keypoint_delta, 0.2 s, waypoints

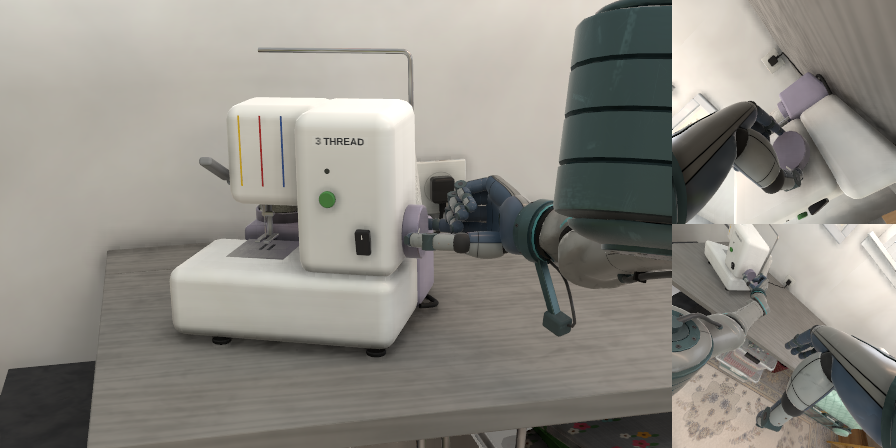R 404 142 739, 0 100 0, -15 0 99, 93, tips 15 -10 122, 21 103 119, 4 105 123, -13 105 119, -28 101 98. L 87 314 1135, -96 6 26, -26 2 -97, 29, tips 14 -13 122, 16 -81 123, 7 -32 76, -8 -29 69, -16 -30 59. Camera 435, -1 26 97, 100 3 0

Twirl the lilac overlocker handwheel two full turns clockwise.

R500500500 L498523494509442528500471494t502481496i502526496m500500496r500500496l500499498
